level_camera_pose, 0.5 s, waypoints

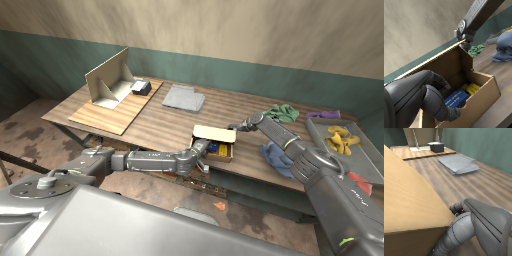R 203 624 405, -41 81 -42, -38 27 89, 81, tips 17 -14 101, 18 89 104, 3 89 105, -10 90 102, -24 88 86. L 78 578 299, 37 91 20, -35 34 -87, 42, tips 13 -13 105, 17 -67 105, 3 -68 105, -10 -70 102, -23 -71 92. Base. Head 15 53. Camera 1489, 0 80 61, 100 0 0
R551656351459581458462527589081t500500500i500500500m500500500r500500500l500500500 L520645325537591520465534413042t500500500i500500500m500500500r500500500l500500500 B500500500 E500500

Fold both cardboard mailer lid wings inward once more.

R551657351459582459462525589075t494507502 L517627314541591498457517411045t500502500i500499500
